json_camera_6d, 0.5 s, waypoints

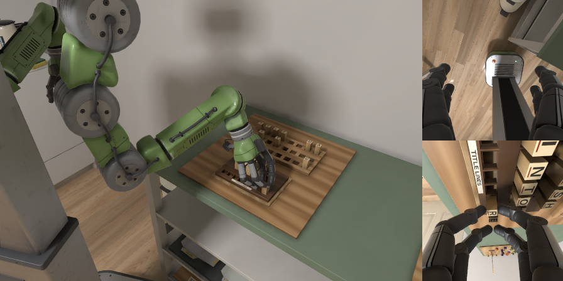R 149 118 866, 42 86 29, 63 -50 59, 17, tips 19 -17 146, 18 16 146, -18 9 146, -18 -8 146. L -454 -137 1013, 2 81 58, 97 13 -21, 126, tips 18 74 147, 18 -74 147, -18 -74 147, -18 74 147. Base. Camera 665, -2 -81 -58
{"right": {"position": [0.149, 0.118, 0.866], "rotation": [-0.656, 0.071, 0.752, 0.627, -0.503, 0.595], "gripper": 0.017, "thumb": [0.019, -0.017, 0.146], "index": [0.018, 0.016, 0.146], "middle": [-0.018, 0.009, 0.146], "ring": [-0.018, -0.008, 0.146]}, "left": {"position": [-0.454, -0.137, 1.013], "rotation": [0.242, -0.569, 0.786, 0.970, 0.128, -0.205], "gripper": 0.126, "thumb": [0.018, 0.074, 0.147], "index": [0.018, -0.074, 0.147], "middle": [-0.018, -0.074, 0.147], "ring": [-0.018, 0.074, 0.147]}, "base": [0.000, 0.000, 0.000]}

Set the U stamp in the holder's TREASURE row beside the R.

{"right": {"position": [0.181, 0.075, 0.874], "rotation": [-0.658, 0.075, 0.749, 0.627, -0.495, 0.601], "gripper": 0.020, "thumb": [0.018, -0.018, 0.146], "index": [0.018, 0.019, 0.146], "middle": [-0.018, 0.017, 0.147], "ring": [-0.018, -0.018, 0.146]}, "left": {"position": [-0.454, -0.137, 1.012], "rotation": [0.242, -0.569, 0.786, 0.970, 0.128, -0.205], "gripper": 0.126, "thumb": [0.018, 0.074, 0.147], "index": [0.018, -0.074, 0.147], "middle": [-0.018, -0.074, 0.147], "ring": [-0.018, 0.074, 0.147]}, "base": [0.000, 0.000, 0.000]}
